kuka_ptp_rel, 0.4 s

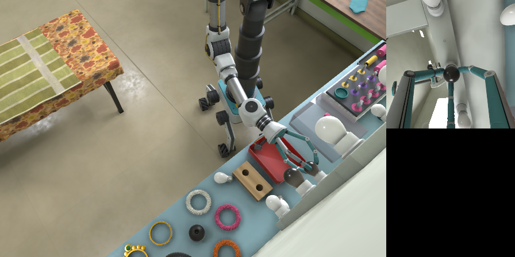R joints 8 3 -2 79 -79 19 -55, 739 -125 208, 94 34 0, -23 65 -72, 37, tips 0 -24 199, 25 13 199, -18 12 199. Torso joints 479. Base. Camera 973 -588 1194, -46 12 -88, 32 95 -4

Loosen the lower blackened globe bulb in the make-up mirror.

PTP_REL {A1 -0.04, A2 -2.10, A3 3.20, A4 0.01, A5 -3.37, A6 2.86, A7 -45.20}
GRIP(22.1)
SET_middle({middle_x -1.3, middle_y 0.5, middle_z 1.0})
